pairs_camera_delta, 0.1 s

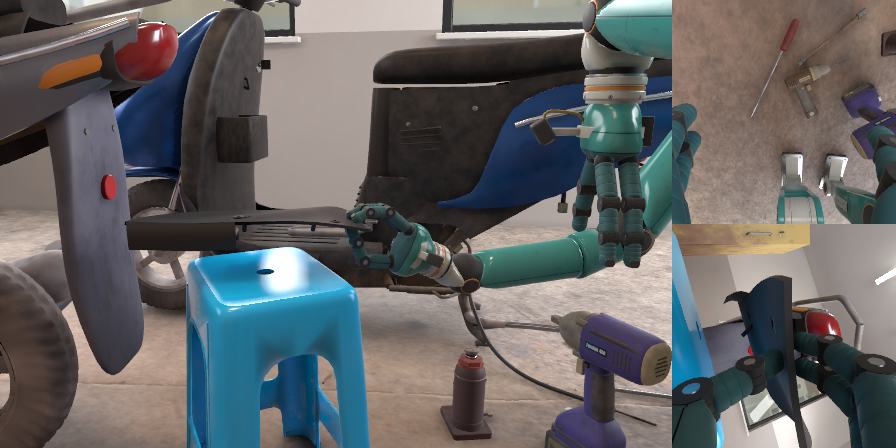R 28 4 842, -84 -35 -41, 40 -91 -4, 5, tips 0 -7 140, 12 14 146, -12 15 146. L 299 12 610, 0 97 23, 16 -23 96, 126, tips 0 75 145, 12 -74 147, -12 -74 147. Camera 666, 0 -97 -23

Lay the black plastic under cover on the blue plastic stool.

R: position x=+0 y=-1 z=+0 rotation rx=+0.1 ry=-0.1 rz=+0.2 grip=-4 thumb thumb_x=+0 thumb_y=+17 thumb_z=-6 index index_x=+0 index_y=-34 index_z=-23 middle middle_x=+0 middle_y=-34 middle_z=-23 | L: position x=+0 y=+0 z=+0
